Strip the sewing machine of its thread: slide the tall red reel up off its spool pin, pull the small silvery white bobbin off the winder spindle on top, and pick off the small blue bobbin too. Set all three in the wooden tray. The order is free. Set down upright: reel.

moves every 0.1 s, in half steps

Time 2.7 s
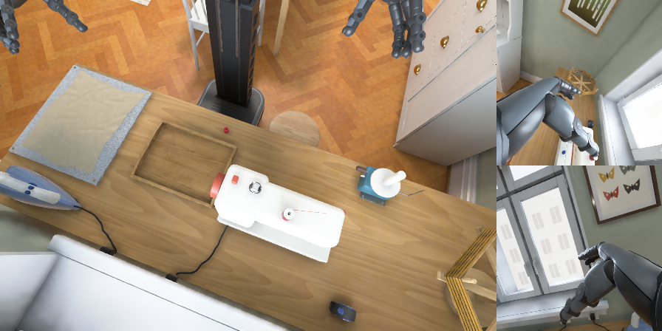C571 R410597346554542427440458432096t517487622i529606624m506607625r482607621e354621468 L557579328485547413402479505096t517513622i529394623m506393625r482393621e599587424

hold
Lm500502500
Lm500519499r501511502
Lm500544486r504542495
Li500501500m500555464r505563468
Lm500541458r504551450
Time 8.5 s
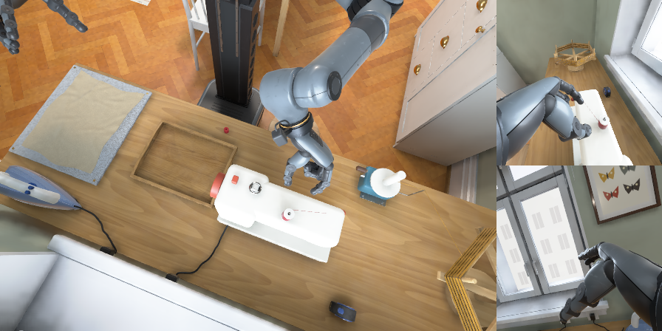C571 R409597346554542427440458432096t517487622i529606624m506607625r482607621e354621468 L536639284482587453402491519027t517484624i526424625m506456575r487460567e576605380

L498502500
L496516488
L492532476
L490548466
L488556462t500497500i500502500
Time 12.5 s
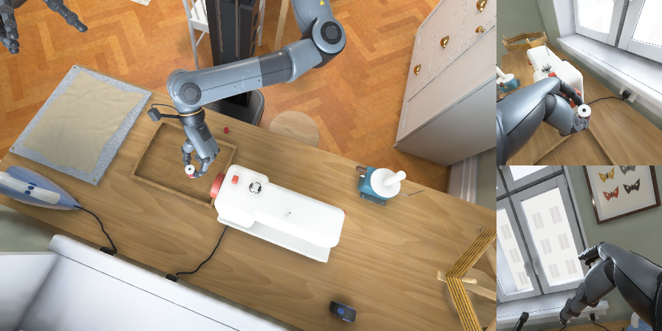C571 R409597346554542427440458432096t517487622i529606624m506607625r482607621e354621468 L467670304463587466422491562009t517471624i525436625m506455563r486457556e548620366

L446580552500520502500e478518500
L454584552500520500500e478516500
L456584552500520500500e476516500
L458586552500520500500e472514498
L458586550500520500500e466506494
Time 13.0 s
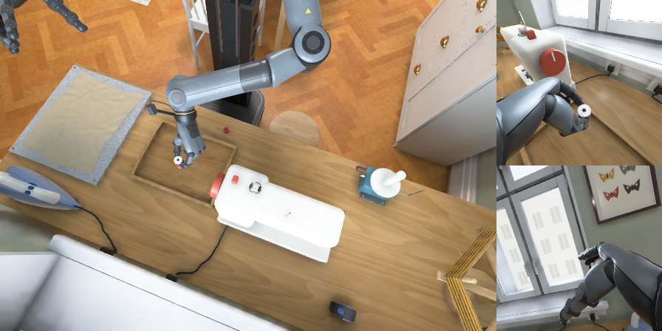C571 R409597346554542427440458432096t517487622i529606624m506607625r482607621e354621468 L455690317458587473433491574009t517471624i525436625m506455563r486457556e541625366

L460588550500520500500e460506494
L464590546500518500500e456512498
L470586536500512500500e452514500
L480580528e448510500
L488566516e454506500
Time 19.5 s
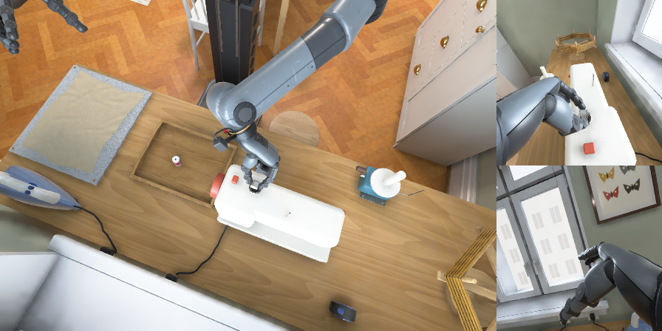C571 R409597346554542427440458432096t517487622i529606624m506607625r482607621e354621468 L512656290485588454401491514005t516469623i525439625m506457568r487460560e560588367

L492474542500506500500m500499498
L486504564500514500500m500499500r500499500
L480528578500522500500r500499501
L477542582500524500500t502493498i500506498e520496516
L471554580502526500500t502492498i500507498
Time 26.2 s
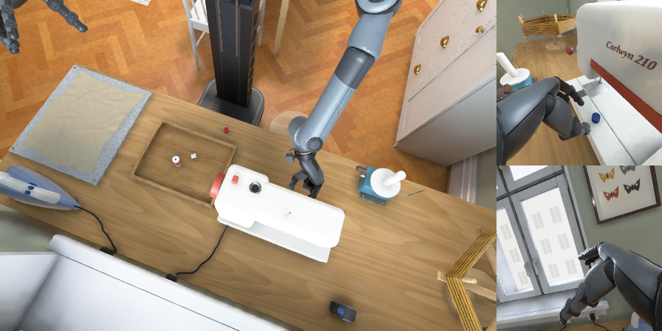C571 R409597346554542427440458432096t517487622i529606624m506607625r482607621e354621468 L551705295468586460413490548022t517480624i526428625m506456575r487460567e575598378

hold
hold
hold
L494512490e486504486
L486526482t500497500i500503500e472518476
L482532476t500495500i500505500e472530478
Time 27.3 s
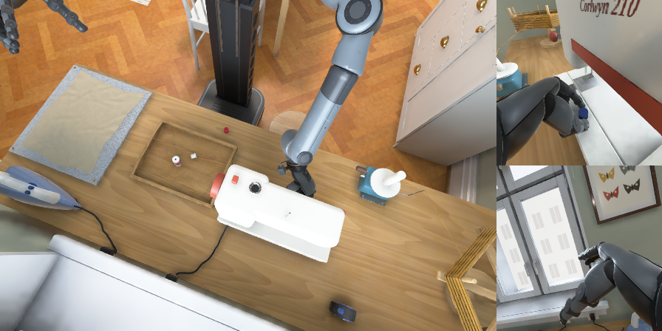C571 R409597346554542427440458432096t517487622i529606623m506607625r482607621e354621468 L547714289468586460413490548010t517473624i525436625m506456575r487460567e567605372

Lt500496500i500506500
L500500500t499500500i500502500
Lt501496499i500504498m500500499r500500499
Lt501492498i499508497m500500497r500500497
Lt501489497i499510496
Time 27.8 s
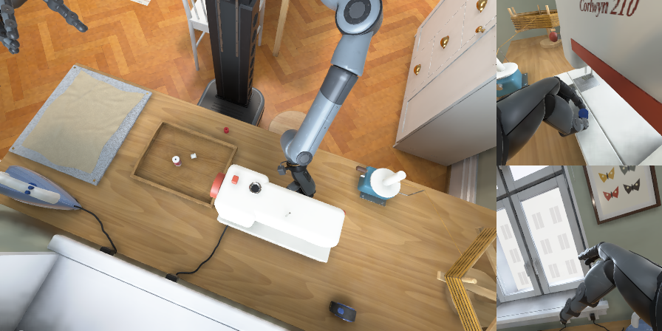C571 R409597346554542427440458432096t517487622i529606623m506607625r482607621e354621468 L547714288469586460413490548007t517471624i525440625m506456574r487460566e566606372

Lm500500497r500500497
L500498502t502489497m500500497r500500497
L504486506i499510497m500500497r500500497
L508474514m500500497r500500497
L496468528
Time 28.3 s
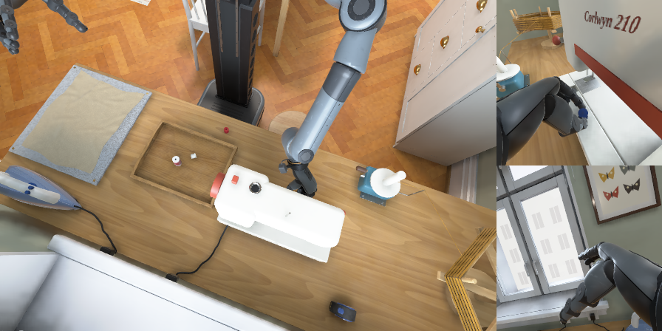C571 R409597346554542427440458432096t517487622i529606623m506607625r482607621e354621468 L548711290469586460413490548005t516470623i525440625m506456569r487460561e569603373

L478468540500502500500m500500497r500499497
L454478548500508500500
L434492554502514500500m500500497r500499498
L420504559502516500500
L412510559500518500500
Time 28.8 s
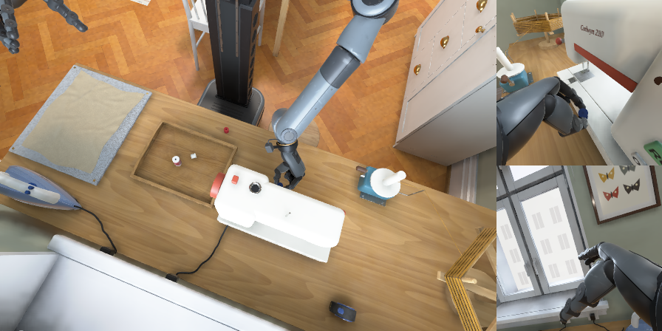C571 R409597346554542427440458432096t517487622i529606623m506607625r482607621e354621468 L534707303465586463417490555005t516470623i525440625m506456565r487459557e572599376

L408512561500518500500t503490498i499511496m500499498r500499499e486508488
L410512559500518500500e476512482
L406512559500518500500
L406512557500518500500
L408512555500518500500
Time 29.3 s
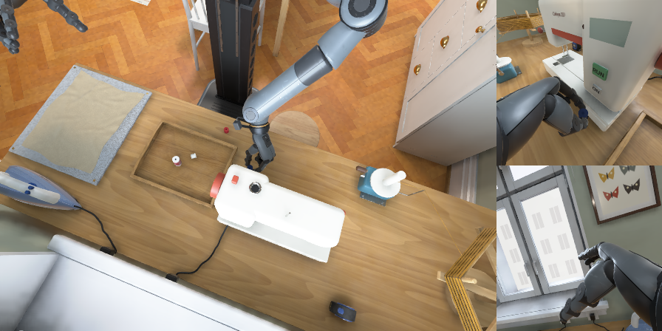C571 R409597346554542427440458432096t517487622i529606624m506607625r482607621e354621468 L509710319460586469428491568006t516470623i525440625m506455563r486458557e567603371

L408514555500518500500
L406514555500518502500
L406514553500518502500
L406518551500518500500
L410526549500516500500e438538480
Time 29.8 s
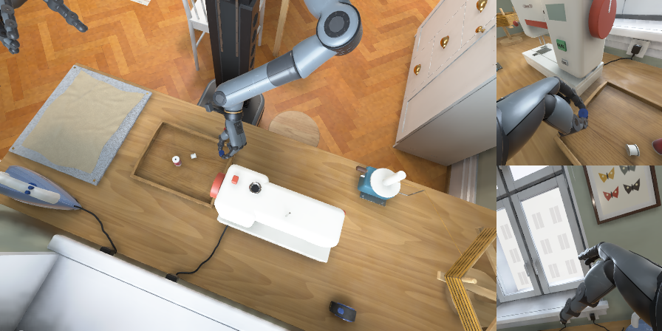C571 R410597346554542427440458432096t517487622i529606623m506607625r482607621e354621468 L484714334455586476440490580006t516470623i525440625m506455563r486458556e555612367

L424536542500512500500e436538484
L438544532e432536488
L462550522500502500500e436526490
L482548510e444512490
L496538502e460508494
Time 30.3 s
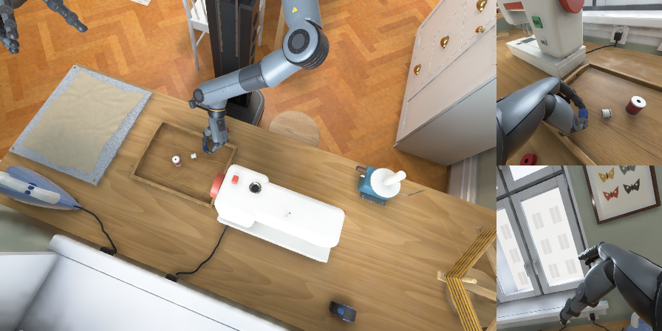C571 R409597346554542427440458432096t517487622i529606623m506607625r482607621e354621468 L470726342453586479445491583006t516470623i525440625m506455563r486458556e538620363

L500524500t503492498i499508497e476506498
Lt501497499i500503499
L500502500t500501500i500499500
Li500499500
Lt500502500i500498500
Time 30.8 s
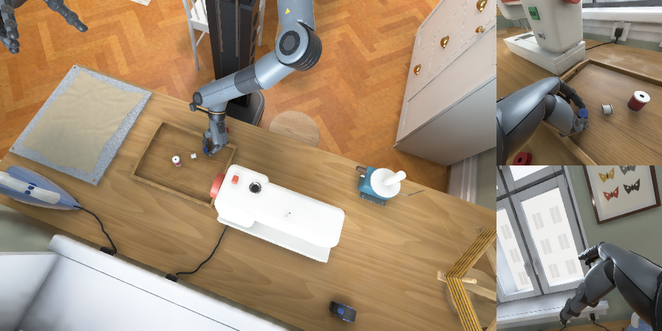C571 R410597346554542427440458432096t517487622i529606623m506607625r482607621e354621468 L470729342453586479445490583008t516471624i525439625m506455563r486458556e535621363

Lt500502500i500498500
Lt500506500i501494500m500500502r500501502
Lt500508500i501490500m500501506r500501505
Lm500500506r500502506
Lm500500506r500501506
Lt501501500m500500505r500501505
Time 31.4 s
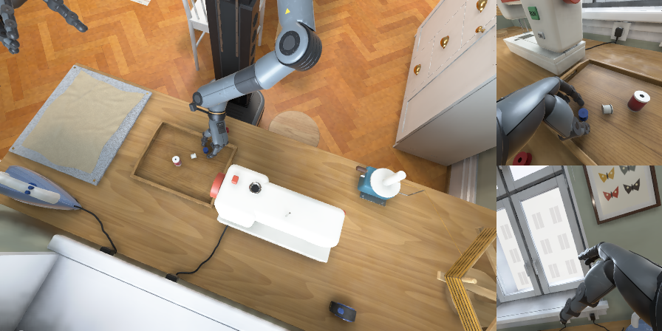C571 R409597346554542427440458432096t517487622i529606624m506607625r482607621e354621468 L470729342453586479445490583022t516480624i526428625m506455569r487460562e535621363

Lm500501505
Lr500500502
hold
hold
L502486502
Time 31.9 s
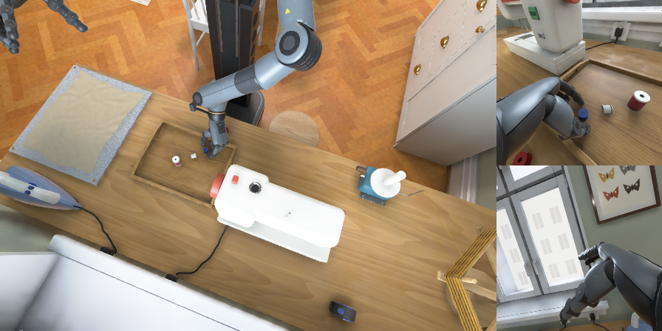C571 R409597346554542427440458432096t517487622i529606623m506607625r482607621e354621468 L470729342453586479445490583022t517480624i526427625m506456574r487460566e535621363

L506470504
L510454504
L514444504
L526436504500492500500
L540432506500484500500
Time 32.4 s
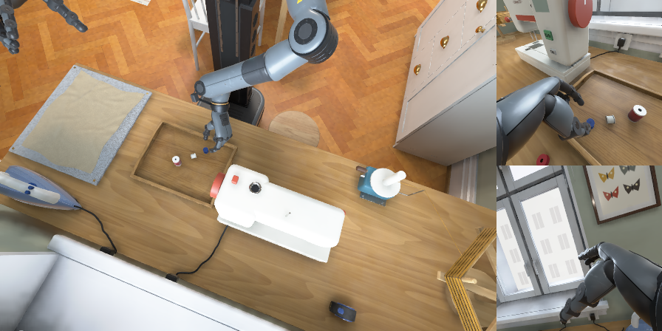C571 R409597346554542427440458432096t517487622i529606623m506607625r482607621e354621468 L475715343455586477441491581022t517480624i526427625m506456574r487460566e541612362

L554428504500476500500
L562428504502468500500
L562428504502466500500
L558432504500468498500
L548438502500472498500e530460512
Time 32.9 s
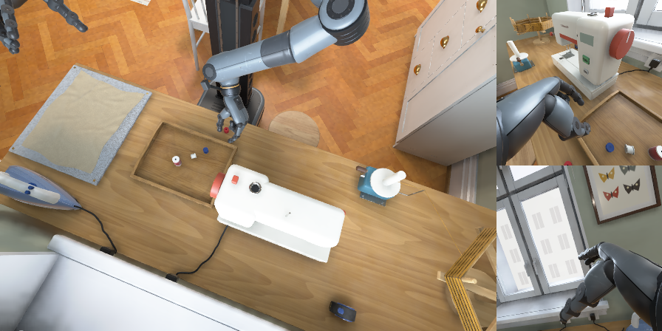C571 R410597346554542427440458432096t517487622i529606624m506607625r482607621e354621468 L491696344463586466422491561022t517480624i526427625m506456574r487460566e554600364

L540448502500476500500e528464510
L532458500500480500500e520472510
L524468500500486500500
L512482502
L504494500500498500500
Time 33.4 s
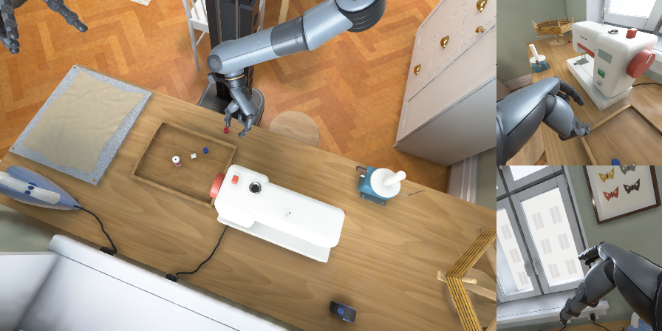C571 R410597346554542427440458432096t517487622i529606623m506607625r482607621e354621468 L497687344467586462415490551022t517480624i526427625m506456574r487460566e560592367

hold
hold
hold
hold
hold
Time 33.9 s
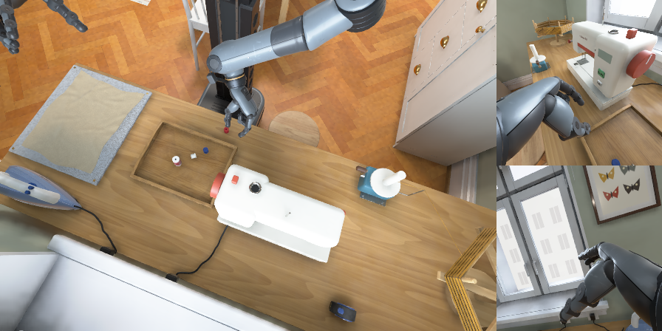C571 R409597346554542427440458432096t517487622i529606624m506607625r482607621e354621468 L497687344467586462414490551022t517480624i526427625m506456574r487460566e560592367

hold
hold
hold
hold
hold
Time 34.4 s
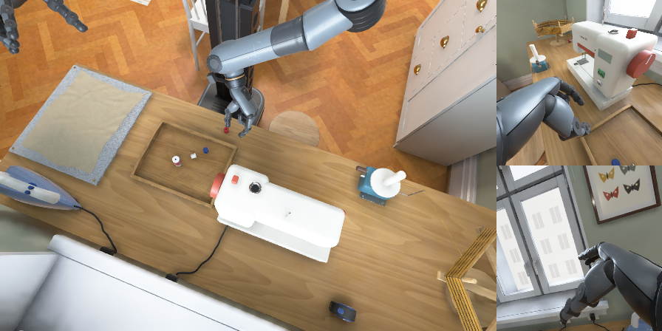C571 R409597346554542427440458432096t517487622i529606623m506607625r482607621e354621468 L497687344467586462414490551022t517480624i526427625m506456574r487460566e560592367

done
